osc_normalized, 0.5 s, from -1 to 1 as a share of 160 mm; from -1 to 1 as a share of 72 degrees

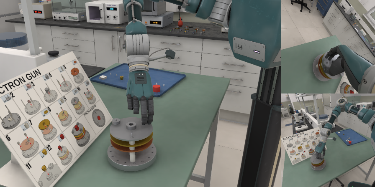R 476 -1 124, 0 1 -100, 37 93 0, 30, tips 15 24 125, 23 69 125, 6 69 125, -10 40 66, -21 39 60. Base. Camera 805 635 523, -40 -82 -41, -90 44 -1

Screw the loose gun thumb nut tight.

[0.002, -0.005, -0.005, 0.000, -0.001, 0.508, 0.37, 0.000, 0.000, 0.000, 0.000, 0.000, 0.000, 0.000, 0.000, 0.000, 0.000, 0.000, 0.000, 0.000, 0.000, 0.000, 0.000, 0.000, 0.000]
